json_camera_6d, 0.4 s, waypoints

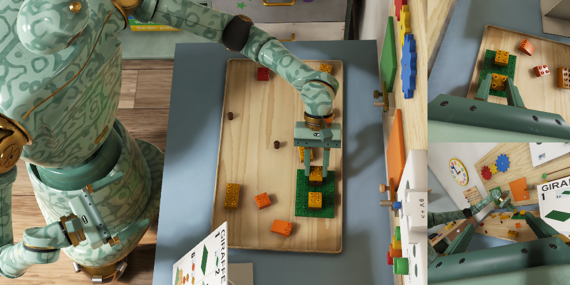R -178 124 1535, 87 -44 23, 49 81 -32, 110. L 251 69 1743, 2 91 41, -99 -5 15, 30. Base. Camera 2356, -10 -48 -87
{"right": {"position": [-0.178, 0.124, 1.535], "rotation": [0.046, -0.386, -0.921, 0.488, 0.813, -0.317], "gripper": 0.110}, "left": {"position": [0.251, 0.069, 1.743], "rotation": [-0.152, 0.410, -0.899, -0.988, -0.046, 0.146], "gripper": 0.030}, "base": [0.000, 0.000, 0.000]}

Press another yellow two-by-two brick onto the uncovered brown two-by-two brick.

{"right": {"position": [-0.178, 0.124, 1.535], "rotation": [0.045, -0.386, -0.921, 0.488, 0.813, -0.317], "gripper": 0.110}, "left": {"position": [0.251, 0.071, 1.746], "rotation": [-0.147, 0.410, -0.900, -0.989, -0.042, 0.143], "gripper": 0.000}, "base": [0.000, 0.000, 0.000]}
